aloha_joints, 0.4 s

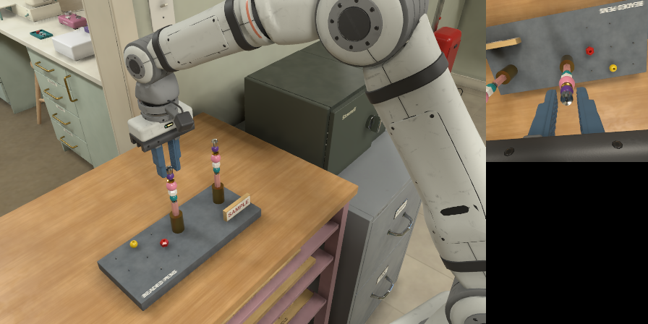R joints -27 29 87 0 64 -167, 577 258 196, 0 0 -100, -23 97 0, 21. Torso joints 488. Camera -66 443 688, 71 -38 -60, -49 -87 -2
[-0.464, 0.511, 1.516, -0.002, 1.113, -2.909, 0.19, 0.488]

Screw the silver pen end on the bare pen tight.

[-0.464, 0.511, 1.516, -0.002, 1.113, -2.907, 0.08, 0.488]
